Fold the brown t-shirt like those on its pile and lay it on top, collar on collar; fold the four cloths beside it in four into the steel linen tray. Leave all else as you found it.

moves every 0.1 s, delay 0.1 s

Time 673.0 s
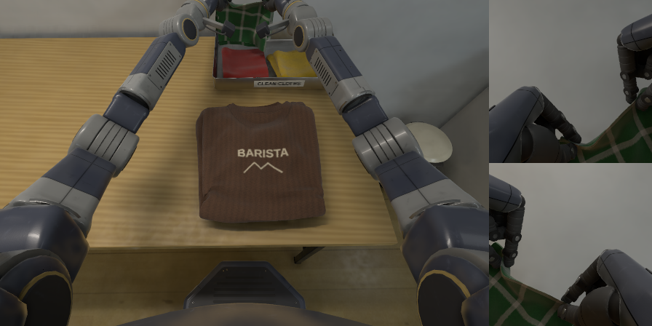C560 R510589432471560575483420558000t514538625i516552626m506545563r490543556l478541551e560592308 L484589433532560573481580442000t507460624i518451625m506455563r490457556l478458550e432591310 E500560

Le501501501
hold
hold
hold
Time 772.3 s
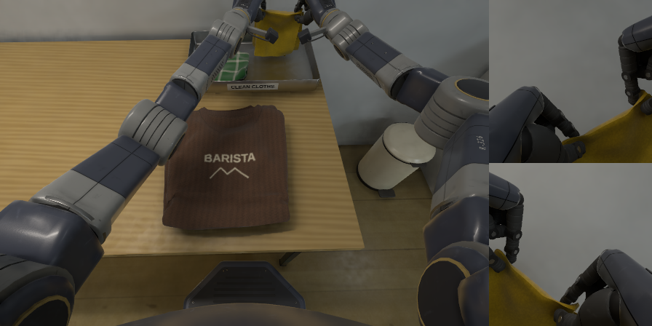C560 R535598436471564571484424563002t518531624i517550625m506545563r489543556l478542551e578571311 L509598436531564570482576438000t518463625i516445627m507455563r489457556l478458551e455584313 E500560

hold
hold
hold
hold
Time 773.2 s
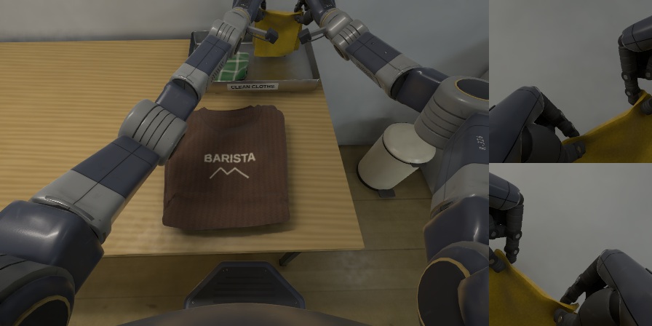C560 R535598436471564571484424563002t518531624i517550625m506545563r489543556l478542551e578571311 L509598436531564570482576438000t518463625i516445627m507455563r489457556l478458551e455584313 E500560

hold
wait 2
R499503497 L499502496
R499506495 L499506495
R499509493499500500500 L499510493499500500500
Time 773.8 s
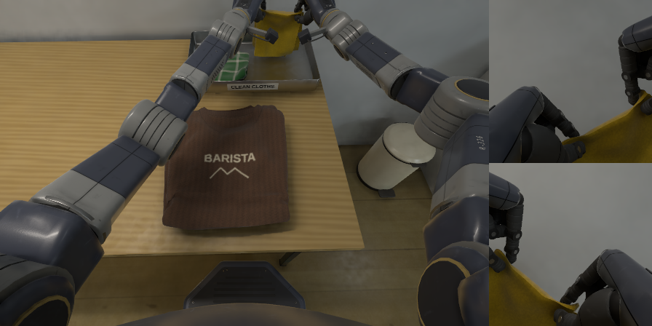C560 R535599435471564571484424563002t518531624i517550625m506545563r489543556l478542551e578572310 L508599435531564570482576438000t518463625i516445627m507455563r489457556l478458551e455586312 E500560

R499511492 L500511492
R499512489499500500500 L499511489499500499500
R499512487498500500500 L500510486498500500500
R499509484498499500500 L499510483
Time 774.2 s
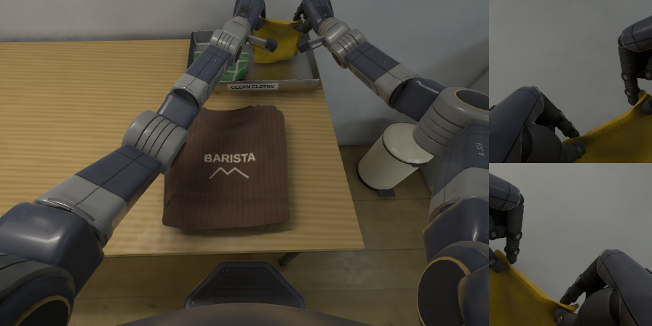C560 R535605432471566570484425564002t518531624i517550625m506545563r489543556l478542551e581577308 L508604432532565569482575437000t518463625i516445627m507455563r489457556l478458551e455592309 E500560

R499508482498500500500 L500508481498500500500
R499508481497500500500 L499508481497500500500
R499508481496500500500 L499507483497500500500
R498508482496500500500 L499508483496500500500
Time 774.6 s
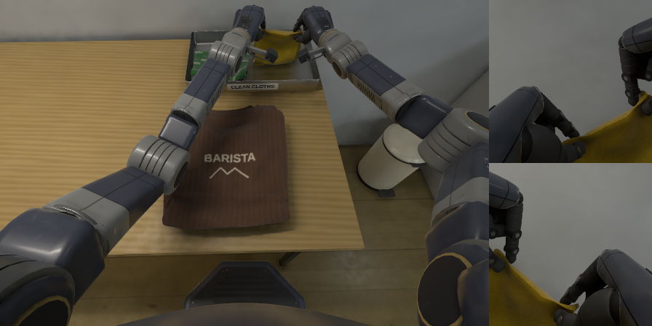C560 R535609425471569567484428567002t518531624i517550625m506545563r489543556l478542551e586583302 L508608425531568566482573434000t518463625i516445627m507455563r489457556l478458551e454601303 E500560

R498508483495500500500 L499508483494500500500
R499508484494499499500 L499509484494500500500
R499508484494499500500 L499509484494500500500
R499509484493500500500 L500509484493500500500
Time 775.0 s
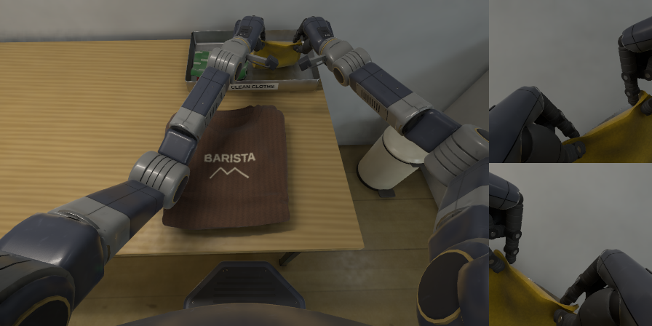C560 R535613418471574561483433573002t518530624i517549625m506545563r489543556l478542551e590585298 L508613418531573560482567428000t518463625i516445627m507455563r489457556l478458551e453607299 E500560

R499510484491500500500 L499509485492500500500
R499509486491500500500 L499509487491500500500
R499508488493500500500 L499508489492500500500
R498507491494500500500 L499507491494500500500
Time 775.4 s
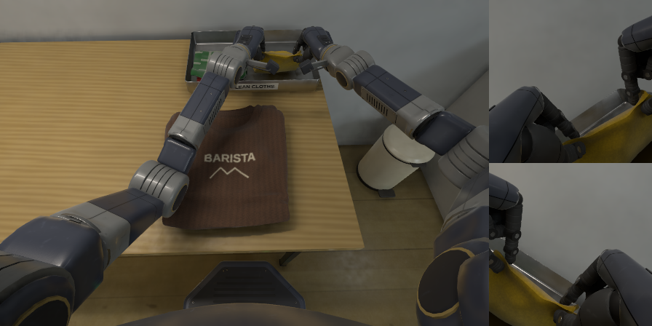C560 R535618412470580552484442580002t518530624i517549625m506545563r489543556l478542551e593583297 L508617412531580551482558420000t518464625i517445626m507455563r489457556l478458551e453609297 E500560

R499505493495500500500t499516495 L499505493496500500500
hold
hold
L499499499
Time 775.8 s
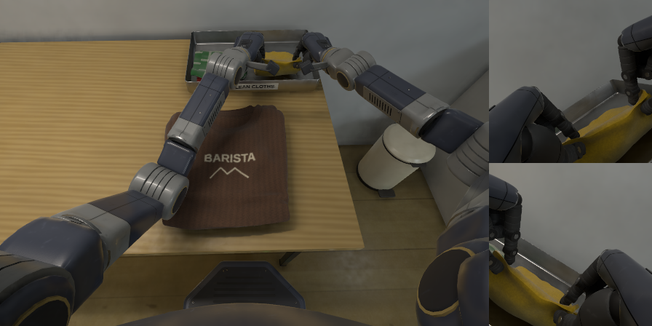C560 R535620410470583547484447583002t518530624i517549625m506545563r489543556l478542551e594581297 L508619410531583547482554418000t518464625i517446626m507455563r489457556l478458551e453609296 E500560

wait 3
L499499500
hold
hold
L499499499
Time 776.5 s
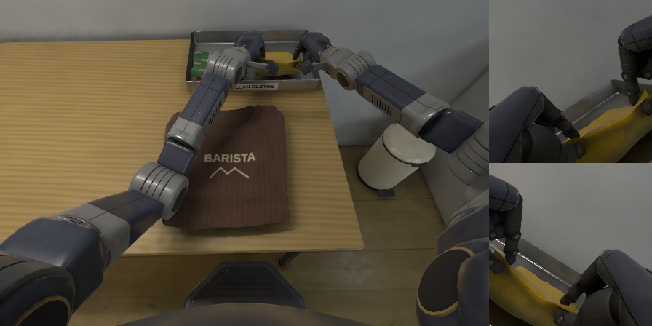C560 R535620410470583547484447583002t518530624i517549625m506545563r489543556l478542551e594581297 L508619410531583547482554418000t518464625i517446626m507455563r489457556l478458551e453609296 E500560

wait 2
Le494496505
Le486494508
Le482493510
Le482492510
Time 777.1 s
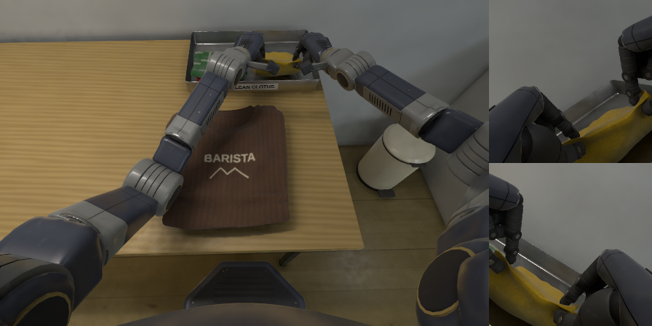C560 R535620410470583547484447583002t518530624i517549625m506545563r489543556l478542551e594581297 L508619410531583547482554418000t518464625i517446626m507455563r489457556l478458551e448607299 E500560

Le483490511
L499498499e483488511
R499499498 Le484488511
Le485486511
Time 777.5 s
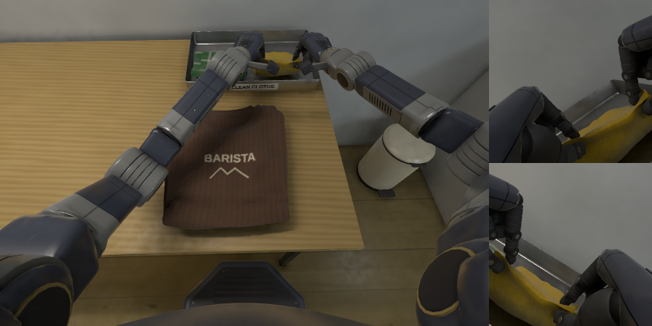C560 R535620410470583547484447583002t518530624i517549625m506545563r489543556l478542551e594581297 L508619410531582547482554418000t518464625i517446626m507455563r489457556l478458551e440603303 E500560

Le485485511
Le486484511
Le487483511
Le488481511
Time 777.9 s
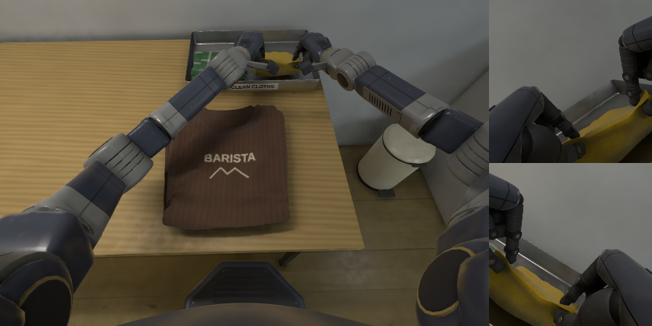C560 R535620410470583547484447583002t518530624i517549625m506545563r489543556l478542551e594581297 L508619410531582547482554418000t518464625i517446626m507455563r489457556l478458551e434597307 E500560

Le490480511
Le493482510
hold
hold
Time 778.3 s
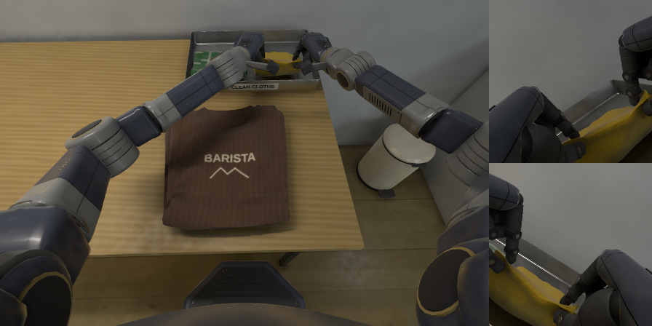C560 R535620410470583547484447583002t518530624i517549625m506545563r489543556l478542551e594581297 L508619410531582547482554418000t518464625i517446626m507455563r489457556l478458551e430591310 E500560

hold
hold
R499495501502500499500 L499496500501500500500
R499491503503500499500 L499492503503500500500
R499487505505500500500 L499487506505500500500
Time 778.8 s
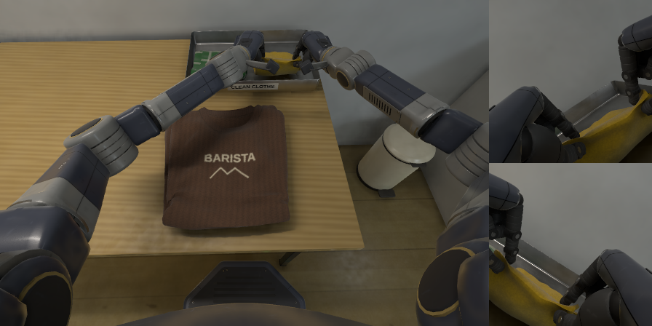C560 R535618411471582549483445582002t518530624i517549625m506545563r489543556l478542551e593581297 L508618411531582549482556419000t518464625i517446626m507455563r489457556l478458551e430591310 E500560

R500483508507500500500 L500484507506500500500
R499482510508500500500 L500481509508500500500
R499480512508500500500 L499480510509500500500
R499480514508500500500 L499480511508500499500
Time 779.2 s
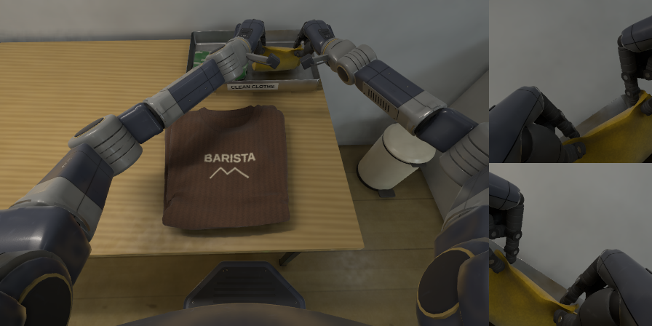C560 R535611416471576558483437576002t518530624i517549625m506545563r489543556l478542551e591582298 L508610416531576557482564425000t518464625i517446626m507455563r489457556l478458551e432591310 E500560

R499479515508500500500 L500480512507500499500
R499479516507500500500 L500480513507500500500
R499481516506500500500 L499480513507500500500
R499484517506500500500 L499483513506500500500
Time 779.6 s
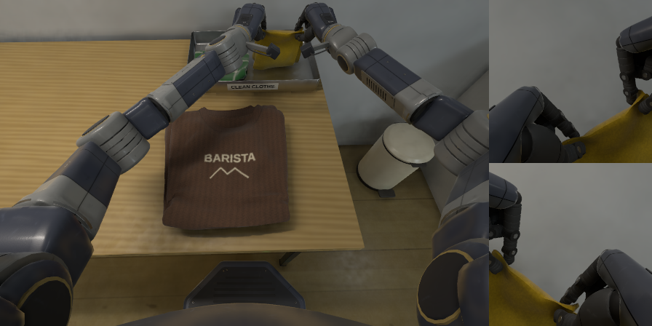C560 R535602424471570565483429569002t518530624i517549625m506545563r489543556l478542551e588578303 L509601422531570565482571432000t518463625i517445626m507455563r489457556l478458551e437590311 E500560

R499489519506499500500 L499487514506499500500
R499493520505498500500 L500490515506498500500
R500494521505497500500 L500494515505496500500e530500499
R500495517 L499496511e528500498
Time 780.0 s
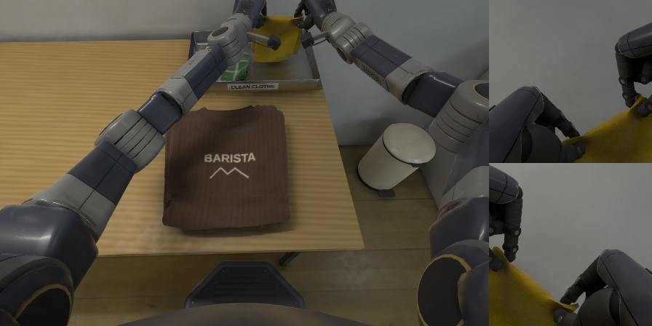C560 R535599434469565569481424563001t518531624i517549625m506545563r489543556l478542551e580568310 L509598430529564571484576437000t518463625i516445627m507455563r489457556l478458551e446589312 E500560

R499496512502498500500 L499496507502498500500e525501497
R499497509502498500500 L498496505503498500500e523500497
R500498508502499500500 L499497504502498500500e520496498
R500500508502500500500 L499499503501498500500e513492501
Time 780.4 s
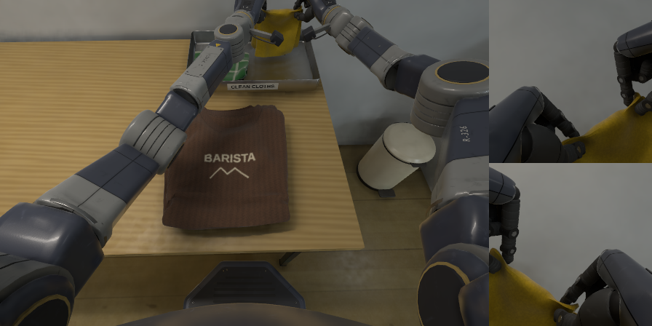C560 R535597439466563570480423560001t518531624i517549625m506545563r489543556l478542551e570566315 L509597434528563573486578439000t517463625i516445627m507455563r489457556l478458551e456588311 E500560

R499499506502499500500 L499498503502498500500e506489504
R498497502 L498496501e502493503
Le500497501
R499499497
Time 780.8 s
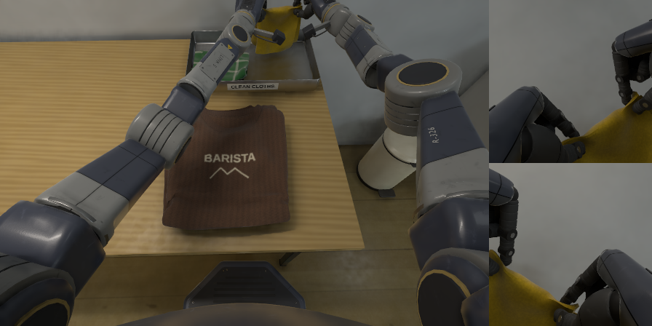C560 R535597442465562571479422559001t518531624i517549625m506545563r489543556l478542551e562568316 L509597436526562574487578439000t517463625i516445627m507455563r489457556l478458551e458586311 E500560

hold
R499499496
hold
hold
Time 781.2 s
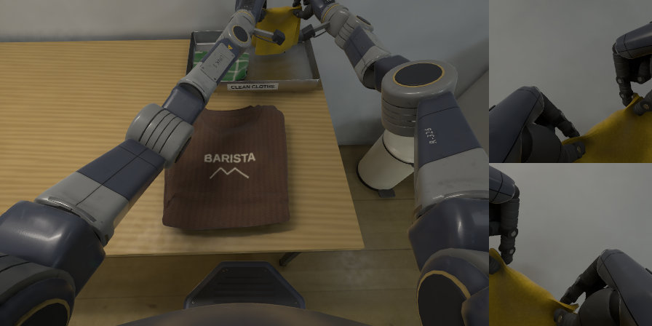C560 R535598442466562571479422559001t518531624i517549625m506545563r489543556l478542551e562568317 L509597436526562574487579440000t517463625i516445627m507455563r489457556l478458551e458586311 E500560

hold
hold
hold
R500498495
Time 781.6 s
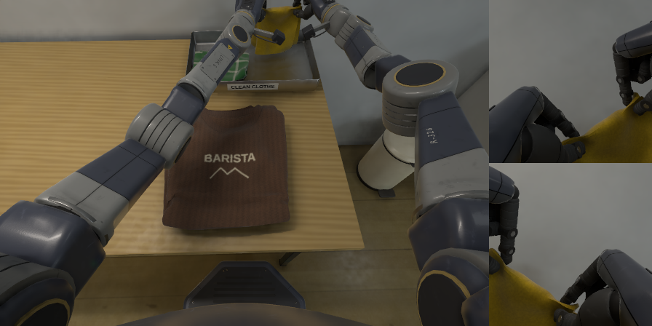C560 R535598442466562571479422559001t518531624i517549625m506545563r489543556l478542551e562568317 L509597436526562574487579440000t517463625i516445627m507455563r489457556l478458551e458586311 E500560

hold
hold
hold
hold
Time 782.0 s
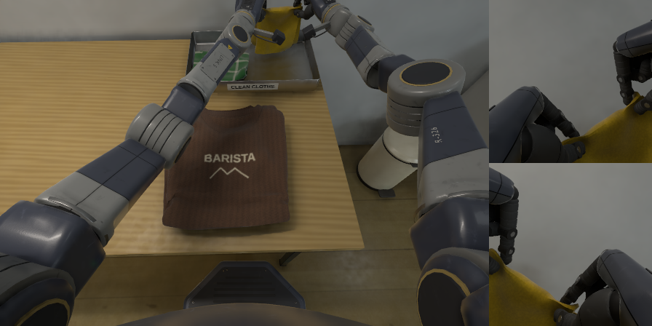C560 R535597442466562571479422559001t518531624i517549625m506545563r489543556l478542551e563568316 L509597436526562574487579440000t517463625i516445627m507455563r489457556l478458551e458586311 E500560

hold
hold
hold
hold
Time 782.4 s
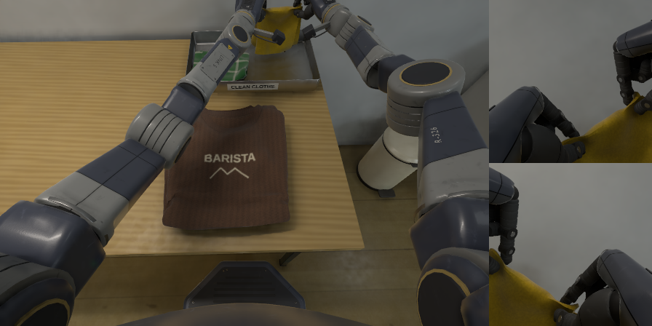C560 R535597442466562571479422559001t518531624i517549625m506545563r489543556l478542551e563568316 L509597436526562574487579440000t517463625i516445627m507455563r489457556l478458551e458586311 E500560

hold
hold
hold
hold
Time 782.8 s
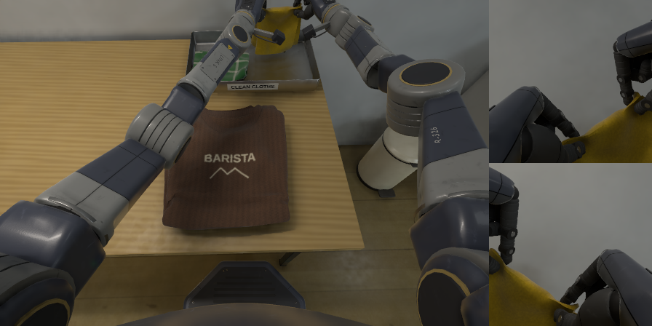C560 R535597442466562571479422559001t518531624i517549625m506545563r489543556l478542551e563568316 L509597436526562574487579440000t517463625i516445627m507455563r489457556l478458551e458586311 E500560

hold
hold
hold
hold
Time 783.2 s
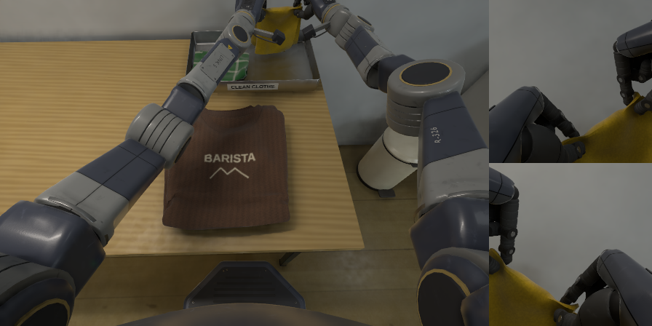C560 R535597442466562571479422559001t518531624i517549625m506545563r489543556l478542551e563568316 L509597436526562574487579440000t517463625i516445627m507455563r489457556l478458551e458586311 E500560

hold
hold
hold
hold
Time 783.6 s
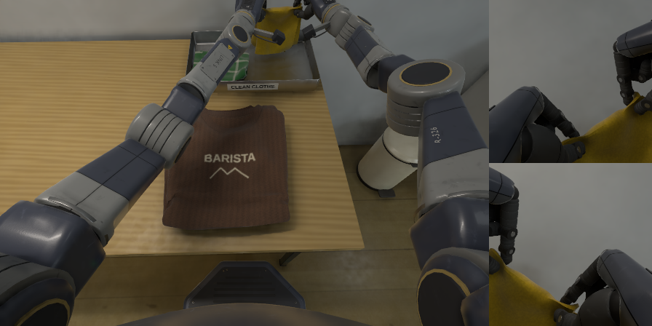C560 R535597442466562571479422559001t518531624i517549625m506545563r489543556l478542551e563568316 L509597436526562574487579440000t517463625i516445627m507455563r489457556l478458551e458586311 E500560

hold
R499500495 L499499495500501500500
R499501493499501500500 L499500494499501500500
R500503490 L499502492499501500500
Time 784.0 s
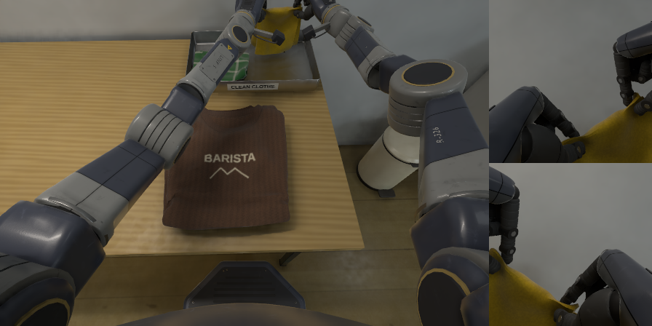C560 R535598441466562570480422559001t518531624i517549625m506545563r489543556l478542551e566567316 L509598435527562574486578439000t517463625i516445627m507455563r489457556l478458551e458586311 E500560

R500503487499502499500 L500501491499502500500e510512492
R500503487 L502496491500502500500e519511489
R500501488499501500500 L502494491e525507488
R499501488 L497502491499500500500e526504487
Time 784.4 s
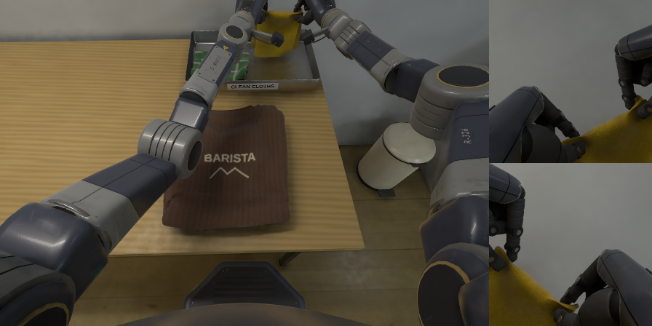C560 R535600437468564570481423561001t518531624i517549625m506545563r489543556l478542551e575567313 L510597433529562573485578439000t517463625i516445627m507455563r489457556l478458551e465591307 E500560

R498502487499501500500 L495506490498500500500e523504488
R499503486499501500500 L495505489498501500500e518503489
R499502485499501500500 L497503489e513503492
R499501486499501500500 L498501490499501500500
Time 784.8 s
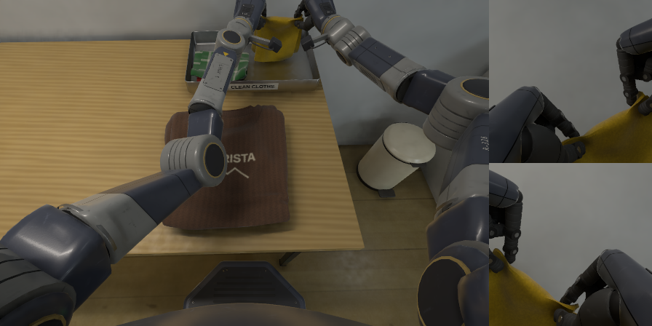C560 R535601431469565570482424562001t518531624i517549625m506545563r489543556l478542551e582571308 L509601430529564571484576438000t517463625i517445627m507455563r489457556l478458551e474593301 E500560

R498501489 L498501492
R498500492499500500500 L497500494499500500500
R499500495 L498500496
hold
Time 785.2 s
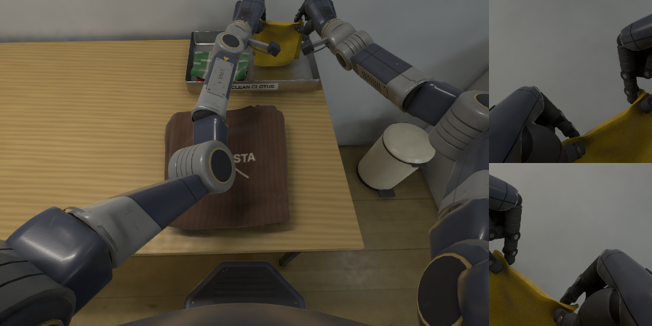C560 R535602429469566569482425564001t518531624i517549625m506545563r489543556l478542551e585574306 L508602428530565570483575436000t517463625i517445627m507455563r489457556l478458551e476594299 E500560

hold
hold
hold
hold
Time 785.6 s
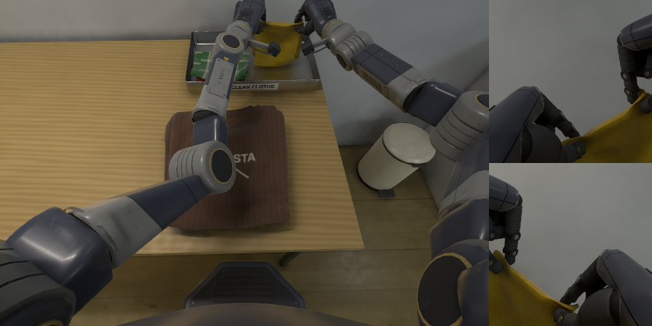C560 R535602429469566569482425564001t518531624i517549625m506545563r489543556l478542551e585574306 L508602428530565570483575436000t517463625i517445627m507455563r489457556l478458551e476594299 E500560

R499499499 L499497498
R498499500 L499496497
hold
hold
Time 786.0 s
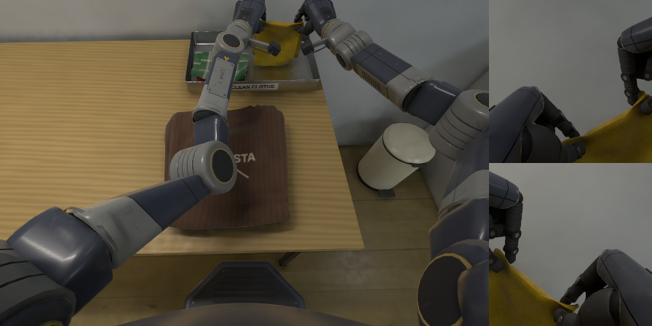C560 R535602429469566569482425564001t518531624i517549625m506545563r489543556l478542551e584573307 L508601427529565570483575437000t517463625i517445627m507455563r489457556l478458551e477593299 E500560

hold
hold
R499499498
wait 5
R499501496500501500500 L499500497499501499500
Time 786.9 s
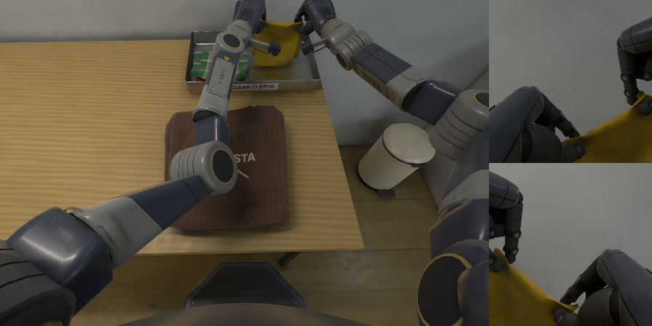C560 R535602429469566569482425564001t518531624i517549625m506545563r489543556l478542551e584573307 L508601427530565570483575436000t517463625i517445627m507455563r489457556l478458551e477594299 E500560

R499502493 L498501495499503499500
R499505490499501500500 L498503492499504499500
R498506488498501500500 L498506490498504499500
R499508486498501500500 L498508489497505499500
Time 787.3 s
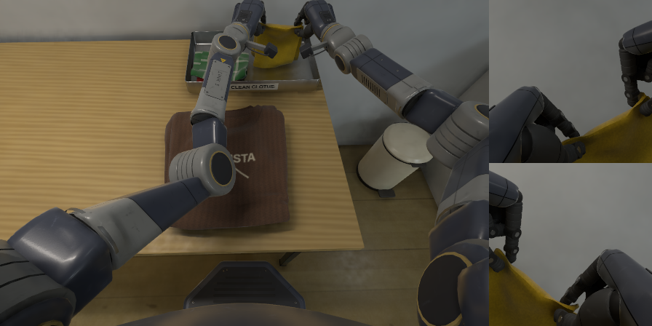C560 R535604426470567568483426565001t518531624i517549625m506545563r489543556l478542551e586580303 L508603425534567567481574435000t517463625i516445626m507455563r489457556l478458551e476596298 E500560

R499509485498501500500 L498508489497506499500
R499509486497500500500 L498509488496505499500
R498509487496500500500 L498510488495504499500
R499509488495500499500 L498509488494504499500
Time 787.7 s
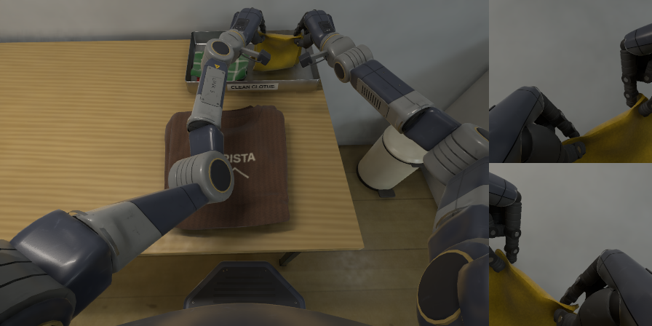C560 R535609420471570565484429569001t518531624i517549625m506545563r489543556l478542551e588586299 L508608420540570560477570433000t518464625i516445626m507455563r489457556l478458551e475599296 E500560

R498509488496500500500 L498508489495503499500
R499506491497500500500 L499506491496503499500
R499505493 L499504494497502499500
R498501496499500500500 L499502496
